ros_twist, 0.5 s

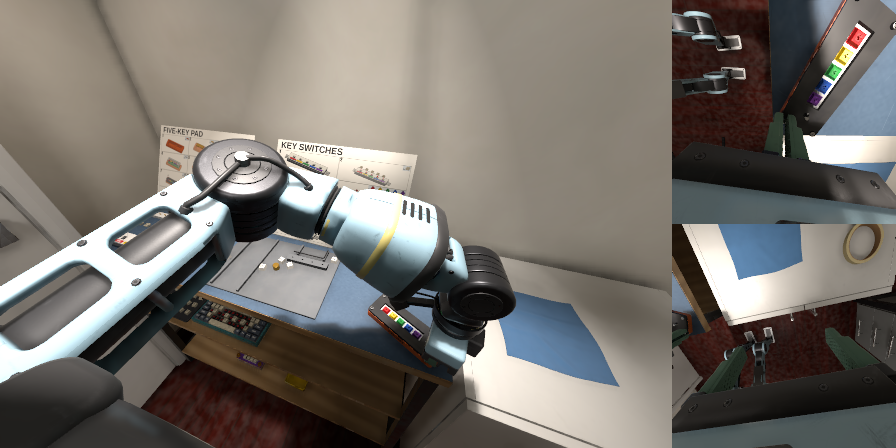R 415 -377 200, 0 0 -100, 0 -100 0, 110. L 425 -82 34, 0 0 -100, 97 -24 0, 5. Base. Camera 194 28 472, 76 25 -60, 32 -95 0

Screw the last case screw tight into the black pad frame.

right_twist: {linear: {x: 0.000, y: 0.000, z: 0.000}, angular: {x: 0.00, y: 0.00, z: 0.00}}
right_gripper: {position: 0.110}
left_twist: {linear: {x: 0.000, y: 0.000, z: 0.000}, angular: {x: 0.00, y: 0.00, z: -1.43}}
left_gripper: {position: 0.000}
cmd_vel: {linear: {x: 0.000, y: 0.000}, angular: {z: 0.000}}
